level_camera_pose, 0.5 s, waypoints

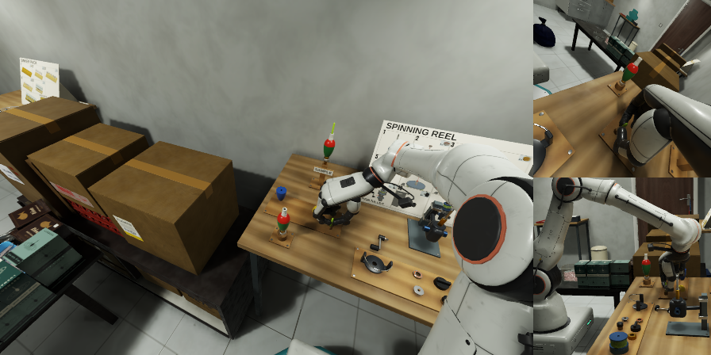R 211 583 436, -4 100 -5, -99 -4 10, 0, tips 24 55 154, 27 77 156, 9 61 100, -14 57 90, -30 56 81. Camera 607, 0 66 75, 100 0 0
R553646359496600495401496510000t500500500i500500500m500500500r500500500l500500500

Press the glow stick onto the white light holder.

R550634358496600495401496510000t501509496i501493496m500500491r499501492l500502494
